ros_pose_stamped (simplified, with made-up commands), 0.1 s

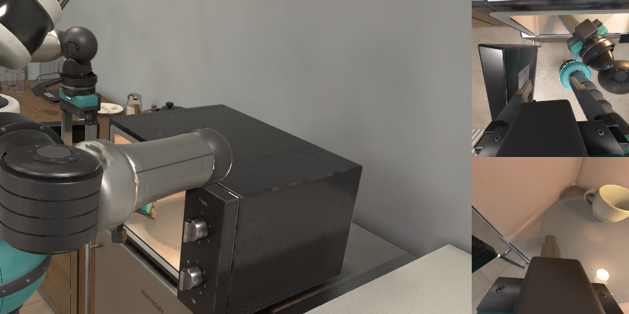R 452 220 67, 68 39 -62, 50 -87 0, 0. L 297 268 218, 0 0 -100, 0 -100 0, 80. Camera -219 -667 644, 68 65 -35, 72 -69 11
right_pose: {position: {x: 0.4520, y: 0.2201, z: 0.0671}, orientation: {x: -0.870, y: -0.232, z: -0.421, w: 0.113}}
right_gripper: {position: 0.0000}
left_pose: {position: {x: 0.2975, y: 0.2683, z: 0.2177}, orientation: {x: 1.000, y: 0.000, z: 0.000, w: 0.000}}
left_gripper: {position: 0.0800}

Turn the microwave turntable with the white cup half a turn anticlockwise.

right_pose: {position: {x: 0.4362, y: 0.1956, z: 0.0642}, orientation: {x: -0.884, y: -0.178, z: -0.423, w: 0.088}}
right_gripper: {position: 0.0002}
left_pose: {position: {x: 0.2979, y: 0.2684, z: 0.2177}, orientation: {x: 1.000, y: 0.000, z: 0.000, w: 0.000}}
